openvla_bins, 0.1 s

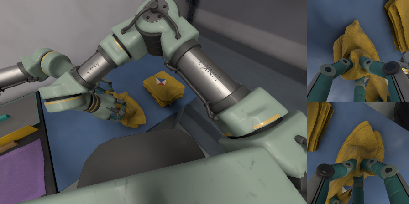R -138 41 493, 35 23 91, -70 71 9, 4, tips 0 -9 146, 8 7 147, -9 7 146. L -217 -48 557, 43 32 84, 70 -70 -10, 6, tips 0 10 146, 4 -7 146, -14 -4 147. Base. Head -12 54. Camera 551, 0 -58 -82

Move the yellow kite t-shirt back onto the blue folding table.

124 133 130 127 127 129 54 128 128 128 128 128 128 128 128 128 124 132 130 125 126 129 53 128 128 128 128 128 128 128 128 128 128 128 128 128 128
